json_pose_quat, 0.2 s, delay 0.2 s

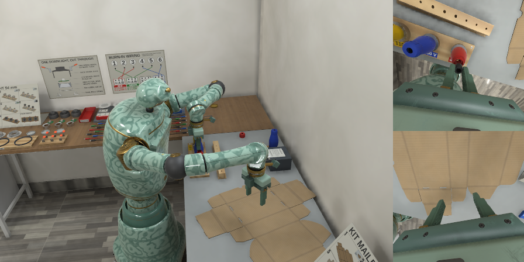R 639 -320 181, 1 0 -100, 73 -68 0, 66. L 337 51 164, -1 1 -100, 34 -94 -1, 17. Base. Camera 655 -1305 1045, -20 85 -49, 98 19 -6
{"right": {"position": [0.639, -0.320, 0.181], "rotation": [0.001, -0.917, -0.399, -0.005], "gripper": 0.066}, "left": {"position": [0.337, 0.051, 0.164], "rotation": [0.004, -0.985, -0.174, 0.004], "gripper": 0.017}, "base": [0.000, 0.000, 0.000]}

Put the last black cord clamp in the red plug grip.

{"left": {"position": [0.338, 0.052, 0.160], "rotation": [0.003, -0.985, -0.175, 0.004], "gripper": 0.000}}
